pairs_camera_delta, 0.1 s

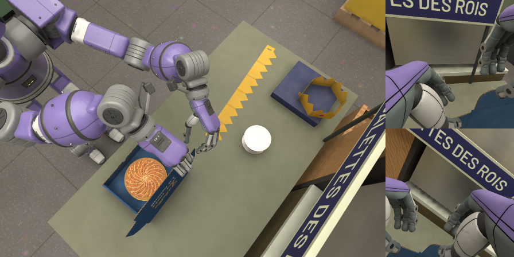R -36 76 680, 14 42 90, 79 50 -35, 26, tips 15 26 125, 21 67 125, 4 67 125, -12 68 122. L 2 45 752, -38 74 56, -80 -56 20, 29, tips 15 -25 124, 21 -69 125, 4 -69 125, -12 -70 122. Base. Camera 1018, 0 -32 -95

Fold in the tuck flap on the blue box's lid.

R: position x=+0 y=+1 z=+1 rotation rx=-0.1 ry=+0.1 rz=+0.0 grip=-1 thumb thumb_x=+0 thumb_y=-1 thumb_z=+0 index index_x=+0 index_y=+0 index_z=+0 middle middle_x=+0 middle_y=+0 middle_z=+0 ring ring_x=+0 ring_y=+0 ring_z=+0 | L: position x=+0 y=+0 z=+0 rotation rx=+0.0 ry=+0.1 rz=-0.1 grip=+1 thumb thumb_x=+0 thumb_y=+0 thumb_z=+0 index index_x=+0 index_y=+0 index_z=+0 middle middle_x=+0 middle_y=+0 middle_z=+0 ring ring_x=+0 ring_y=+0 ring_z=+0
